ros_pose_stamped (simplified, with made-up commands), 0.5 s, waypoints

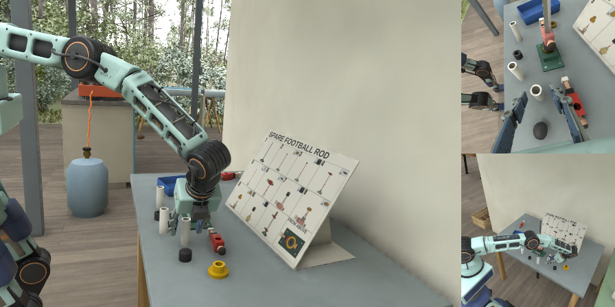R 525 -281 53, 2 60 -80, 100 -3 0, 56. Base. Camera 312 -1081 453, 36 90 -23, 93 -35 7
pose: {position: {x: 0.5251, y: -0.2808, z: 0.0529}, orientation: {x: -0.682, y: -0.658, z: -0.228, w: 0.222}}
gripper: {position: 0.0558}
base: {forward: 0.0000, left: 0.0000, turn_left: 0.000}

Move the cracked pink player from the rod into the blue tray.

pose: {position: {x: 0.5348, y: -0.2635, z: 0.0994}, orientation: {x: -0.682, y: -0.658, z: -0.228, w: 0.222}}
base: {forward: 0.0001, left: 0.0002, turn_left: 0.000}
